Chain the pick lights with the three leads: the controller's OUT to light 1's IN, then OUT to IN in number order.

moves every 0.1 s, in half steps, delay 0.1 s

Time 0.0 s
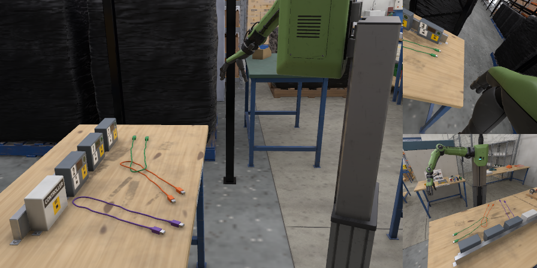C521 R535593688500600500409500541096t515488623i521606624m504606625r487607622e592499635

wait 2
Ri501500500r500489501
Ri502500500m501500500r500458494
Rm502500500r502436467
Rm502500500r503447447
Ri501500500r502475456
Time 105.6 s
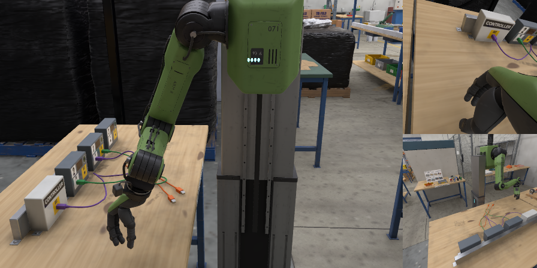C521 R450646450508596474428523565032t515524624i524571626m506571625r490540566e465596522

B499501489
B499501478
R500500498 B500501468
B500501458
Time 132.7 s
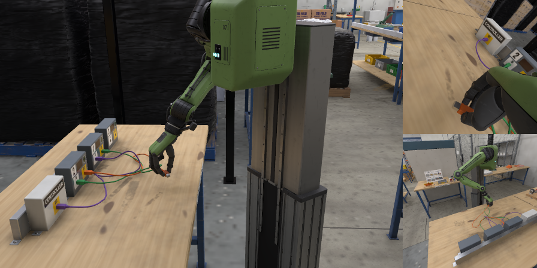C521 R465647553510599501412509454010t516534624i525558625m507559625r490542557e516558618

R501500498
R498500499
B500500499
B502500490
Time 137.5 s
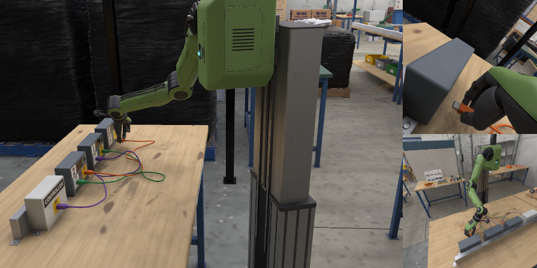C521 R407650645494599508506493600010t516534624i525558625m507559625r490543556e478581601

hold
hold
R488500500498500500500
R480498499
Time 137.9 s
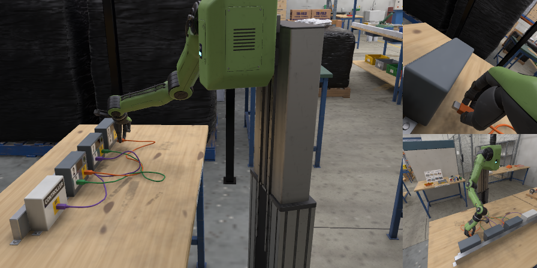C521 R407650645493599508506493600010t516534624i525558625m507559625r490543556e478581601

R480498499498498502500
R484500499498498502500
R488500502
R490500500498500500500
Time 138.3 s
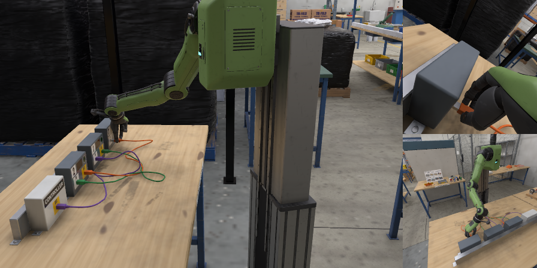C521 R403650645493600505506495600010t516534624i525558625m507559625r490543556e473580599

R492500501t505528488
R492500501
hold
R494498499500500502500
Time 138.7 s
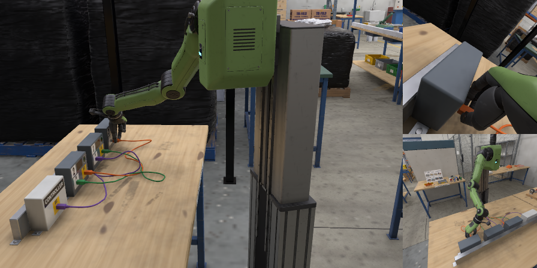C521 R402650645493600504506496600010t516534624i525558625m507559625r490543556e471579598

hold
hold
R492498499
R488496498
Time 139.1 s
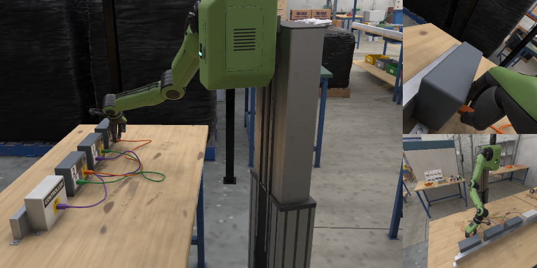C521 R401650645493600504506496600010t516534624i525558625m507559625r490543556e471579598

R484496497498498502500
R482496497
hold
hold
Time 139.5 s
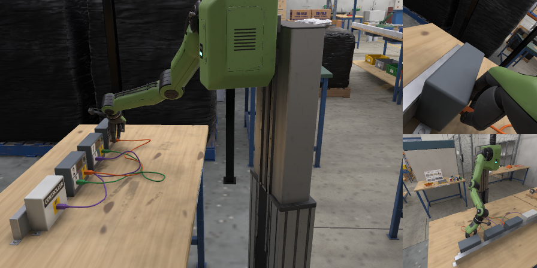C521 R400650645493600503505497600010t516534624i525558625m507559625r490543556e470579598

hold
R490498498t503515495i498493498m499493497
R494498499t499500500i500499500m500499500
R496498499t500499500i500501500m500501500
R500500502502500500500t500497500i500503500m500503500
